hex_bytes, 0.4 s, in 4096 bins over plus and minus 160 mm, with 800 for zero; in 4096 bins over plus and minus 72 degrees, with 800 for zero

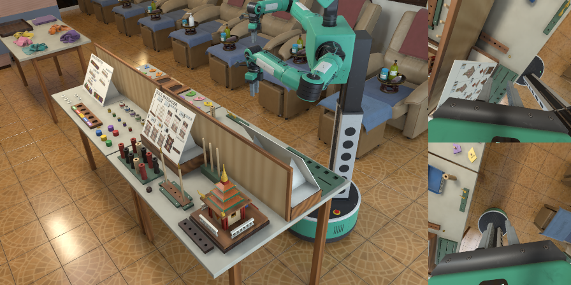R 206 886 2437, 0 100 0, 37 0 93, 26. L 147 910 1748, 1 100 0, 54 0 84, 32. Base. Camera 2166, -4 57 82, 100 7 0

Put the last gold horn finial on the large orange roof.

805809803800800800C27B0CAB8AA2805802AFBB48800800800
